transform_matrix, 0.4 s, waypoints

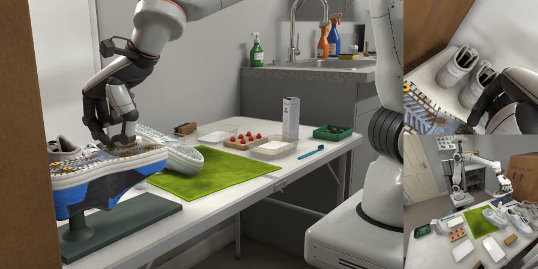R 505 403 858, 3 -1 -100, 99 10 3, 2, tips 24 49 155, 26 80 157, 10 64 92, -14 60 82, -31 59 75. Base. Camera -164 844 1072, 66 -71 -24, -73 -68 -3
matrix: -0.101 0.994 0.028 0.505 0.995 0.101 -0.011 0.403 -0.013 0.027 -1.000 0.858; gripper: 0.002; thumb: 0.024 0.049 0.155; index: 0.026 0.080 0.157; middle: 0.010 0.064 0.092; ring: -0.014 0.060 0.082; little: -0.031 0.059 0.075
base: 0.000 0.000 0.000

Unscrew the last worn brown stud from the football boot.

matrix: -0.531 0.847 0.026 0.505 0.847 0.531 0.012 0.404 -0.004 0.028 -1.000 0.856; gripper: 0.000; thumb: 0.026 0.058 0.151; index: 0.028 0.072 0.154; middle: 0.010 0.064 0.090; ring: -0.014 0.061 0.081; little: -0.031 0.059 0.073
